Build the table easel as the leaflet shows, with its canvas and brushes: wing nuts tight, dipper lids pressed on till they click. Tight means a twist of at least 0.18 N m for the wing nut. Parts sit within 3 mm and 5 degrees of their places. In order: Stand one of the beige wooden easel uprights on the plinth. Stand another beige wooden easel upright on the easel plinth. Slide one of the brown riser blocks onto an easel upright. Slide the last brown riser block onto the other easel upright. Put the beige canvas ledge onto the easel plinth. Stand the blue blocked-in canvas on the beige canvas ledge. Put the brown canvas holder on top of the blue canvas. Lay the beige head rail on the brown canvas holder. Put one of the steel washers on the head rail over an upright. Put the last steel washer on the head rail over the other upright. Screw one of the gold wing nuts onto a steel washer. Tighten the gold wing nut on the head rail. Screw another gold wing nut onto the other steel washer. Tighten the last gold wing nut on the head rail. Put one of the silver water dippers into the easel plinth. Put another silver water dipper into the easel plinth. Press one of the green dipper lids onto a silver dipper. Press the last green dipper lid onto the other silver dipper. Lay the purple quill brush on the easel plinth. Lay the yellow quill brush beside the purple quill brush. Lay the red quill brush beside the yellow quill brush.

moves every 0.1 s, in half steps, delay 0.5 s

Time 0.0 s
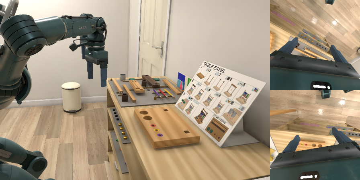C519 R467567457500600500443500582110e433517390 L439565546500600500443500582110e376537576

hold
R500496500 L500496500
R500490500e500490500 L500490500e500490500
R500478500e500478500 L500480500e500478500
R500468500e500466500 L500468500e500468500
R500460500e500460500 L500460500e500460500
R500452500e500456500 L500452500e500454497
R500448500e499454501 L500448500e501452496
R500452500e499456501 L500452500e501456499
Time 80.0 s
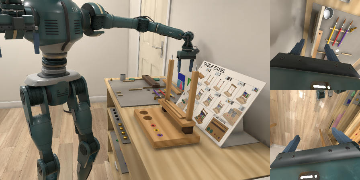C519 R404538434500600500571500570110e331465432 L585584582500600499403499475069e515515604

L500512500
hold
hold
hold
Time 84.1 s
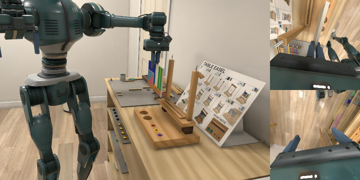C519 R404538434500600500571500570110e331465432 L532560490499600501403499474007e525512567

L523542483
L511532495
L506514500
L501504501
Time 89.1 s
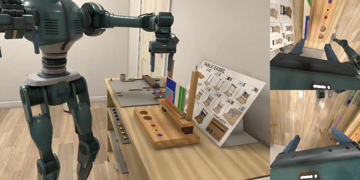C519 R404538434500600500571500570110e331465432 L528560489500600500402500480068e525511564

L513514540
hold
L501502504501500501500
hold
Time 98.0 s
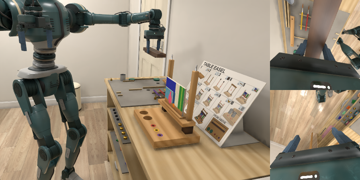C519 R405538471500600500550500586110e334465450 L532555575500600500403500474051e485509634

B542480499
B550476499
B555474499
B556474499
B553475499
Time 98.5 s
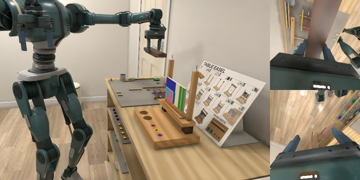C519 R407538467501600500550500586110e339465444 L534554571500600499403500474051e489509628

B547477499
B538482499
B528487500
B515493500
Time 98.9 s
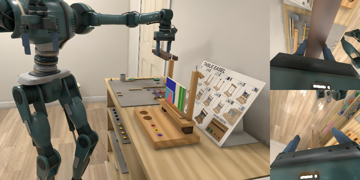C519 R423538444500600500551500586110e353465423 L550555548500600500403500475051e504509606

hold
hold
hold
hold
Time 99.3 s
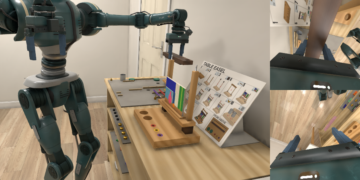C519 R433539429500600500551500586110e363465407 L561555532500600500403500475051e515509590

L501500499
hold
hold
L496486482
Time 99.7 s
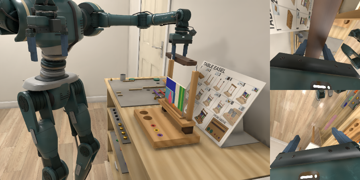C519 R434538427500600500551500586110e364465407 L562555531500600500403500475051e515509590

L494472456
L489456430
L486448416
L485444409
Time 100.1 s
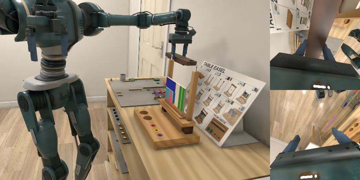C519 R434538427500600500551500586110e364465407 L562555531500600500403500475051e515509590

L483448408
L481456402
L481464399
L478478396
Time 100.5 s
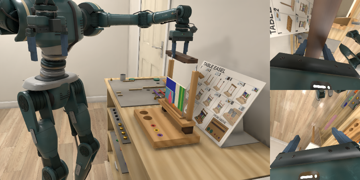C519 R434538427500600500551500586110e364465406 L560548520500600500403500475051e518506579

L477490398
L478506408
L480516425
L488524453
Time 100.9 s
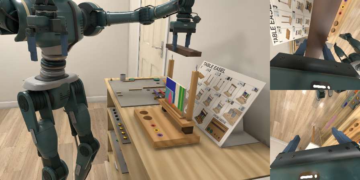C519 R434538427500600500551500586110e364465406 L556537497500600500403500475051e518500559

L495526480500498500500
L500516494
hold
hold
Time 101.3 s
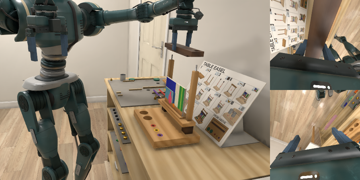C519 R434538427500600500551500586110e364465406 L552537479500600500403500475051e514499541

hold
hold
L500500503
L499500504
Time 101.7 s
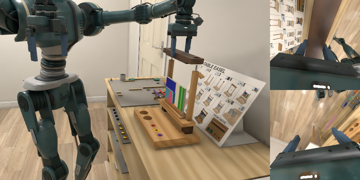C519 R434538427500600500551500586110e364465406 L551541474500600500403500474051e513500538

hold
hold
hold
L500502500
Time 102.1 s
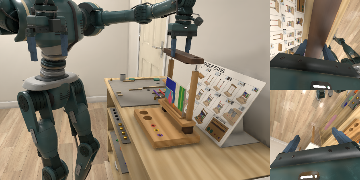C519 R434538427500600500551500586110e364465406 L551541474500600500403500474051e513500538

L501506501
L501508501
L501510501
L501510501500502497500
L504510501
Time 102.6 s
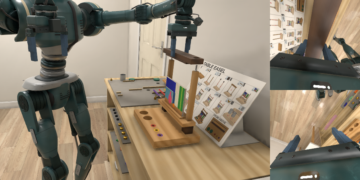C519 R434538427500600500551500586110e364465406 L550542475500600500403500474051e514501539

L503508500
L501508501
L500510500
L501510501
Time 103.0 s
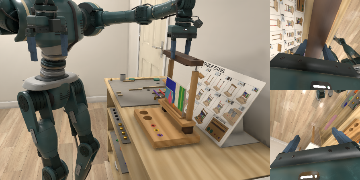C519 R434538427500600500551500586110e364465406 L551544475500600500403500475051e514502539

L500510500
L500510500
L500510500
L500510500
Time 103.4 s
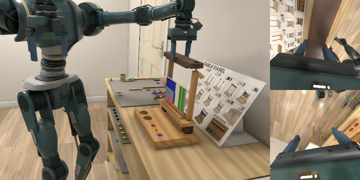C519 R434538427500600500551500586110e364465406 L551546475501600500403501475051e514503540

L500510500
L500510500
L500510500
L499510499
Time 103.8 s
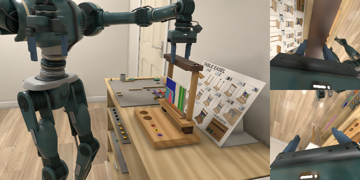C519 R434538427500600500551500586110e364465406 L551549475501600500403501475051e515504540

L499506501
L499502501
L500500500
hold
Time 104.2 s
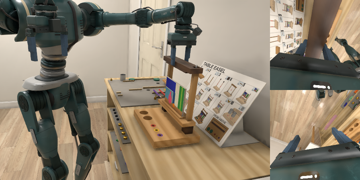C519 R434538427500600500551500586110e364465406 L551551475501600500403501475051e515505540

hold
hold
L499522501
L497544500
L497556500
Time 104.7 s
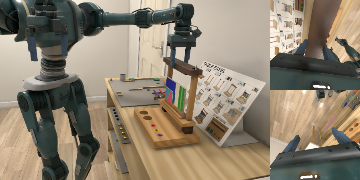C519 R434538427500600500551500586110e364465406 L551552475501600500403501475051e515506541

L497552500499498499500
L499540501
L500526500
L501516499
L499514499
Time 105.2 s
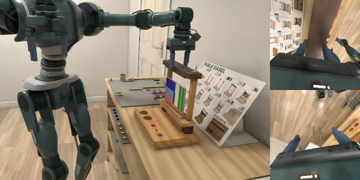C519 R434538427500600500551500586110e364465406 L551558475501600500403501475051e515510541

L500508500
L500502500
hold
hold
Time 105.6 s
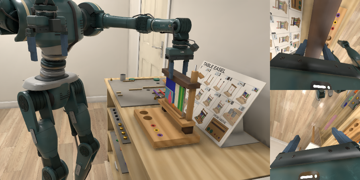C519 R434538427500600500551500586110e364465406 L551567475501600500403501474051e515513542

hold
L500500500500500500515
L500500500500500500512
hold
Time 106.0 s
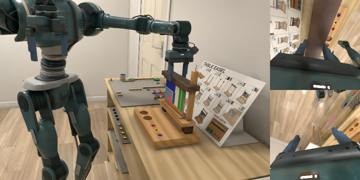C519 R434538427500600500551500586110e364465406 L551568475501600500403501474051e515514542

hold
L500496500
L500472500
L501446501500496500500
L505438509500478500500
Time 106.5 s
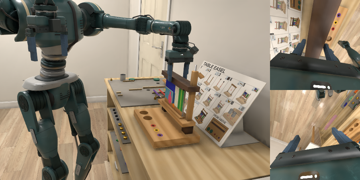C519 R434538427500600500551500586110e364465406 L551568475501600500403501474063e515514542

L511446517500458500500
L521464533501446501500
L530482549501442501500
L541502566500442500500
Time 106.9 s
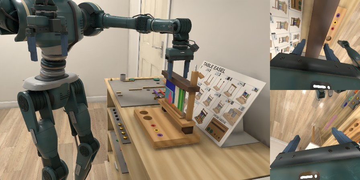C519 R434538427500600500551500586110e364465406 L551562475501600500404501473063e515511542

L548516579500442500500
L549530592501440499500
L545538596501440499500
L536546598503442500500
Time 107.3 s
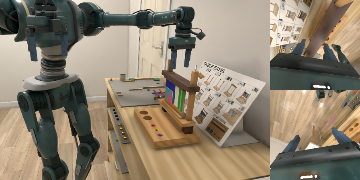C519 R434538427500600500551500586110e364465406 L556554483501600501423501436063e516507546

L526548600501442501500
L516552601501442499500
L511552603501440499500
L506554602501442499500
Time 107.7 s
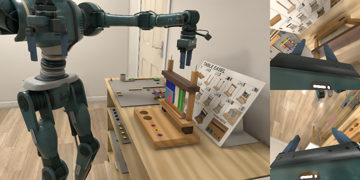C519 R434538427500600500551500586110e364465406 L566561503501600502458502409063e519510559

L504554602501442499500
L501552602501442499500
L501548602501442499500
L501544602501440499500
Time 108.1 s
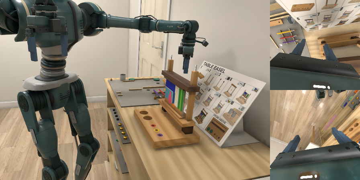C519 R434538427500600500551500586110e364465406 L569570522500600503495503400063e518515576

L502542600503440497500
L504540599503442497500
L504536599503442497500
L504534599501440499500
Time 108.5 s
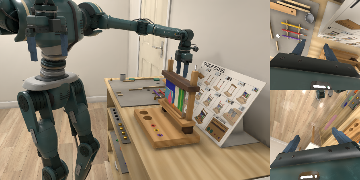C519 R434538427500600500551500586110e364465406 L570582544500600504538504408063e514519592

L504532596500442497500
L502532592501442496500
L504534591504440496500
L504534585503442497500
